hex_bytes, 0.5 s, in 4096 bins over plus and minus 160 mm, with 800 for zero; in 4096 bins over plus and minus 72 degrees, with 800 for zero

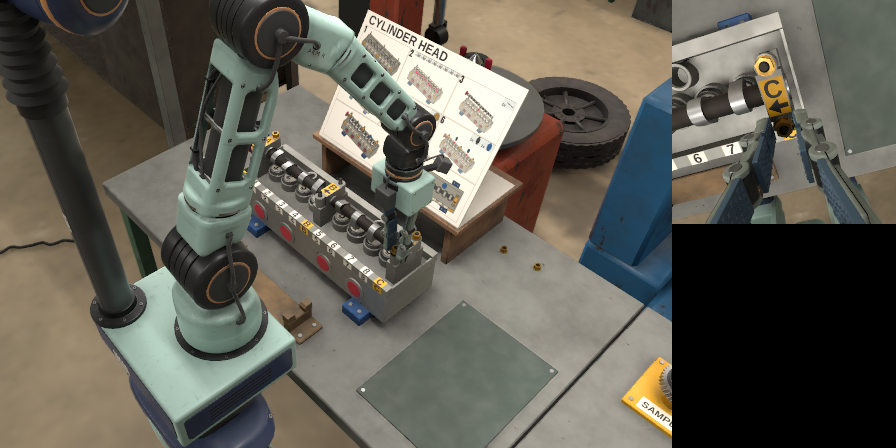R 115 907 847, 0 100 0, 66 0 -75, 21. Base. Camera 1120, 0 71 70, 100 0 0

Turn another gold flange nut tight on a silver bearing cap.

8008008007FD8042A1D8D800800800
